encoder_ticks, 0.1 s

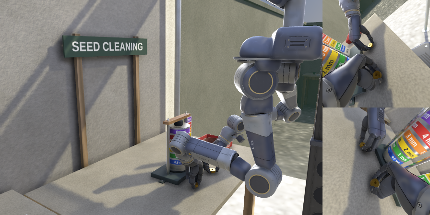R joints 84 42 -135 112 21 -44 14, 327 -84 17, 0 0 -100, 71 70 0, 21, tips 15 26 124, 21 62 126, 3 63 126, -13 56 122, -28 58 109. L joints 31 -5 -33 100 34 -91 -81, 329 76 16, 0 0 -100, -8 100 0, 21, tips 15 -28 124, 21 -63 126, 4 -65 125, -13 -57 122, -28 -59 109. Torso joints 610. Base. Camera -139 1008 561, 55 -81 -21, -83 -56 0
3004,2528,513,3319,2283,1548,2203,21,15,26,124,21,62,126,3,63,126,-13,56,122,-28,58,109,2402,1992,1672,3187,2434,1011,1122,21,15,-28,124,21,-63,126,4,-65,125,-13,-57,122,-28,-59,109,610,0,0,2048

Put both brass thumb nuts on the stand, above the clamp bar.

3000,2530,523,3331,2289,1535,2204,6,16,40,120,20,52,123,4,58,124,-13,54,122,-28,58,109,2400,1998,1670,3200,2437,1000,1136,6,17,-45,119,20,-51,122,5,-59,123,-13,-58,122,-28,-59,109,610,0,0,2048
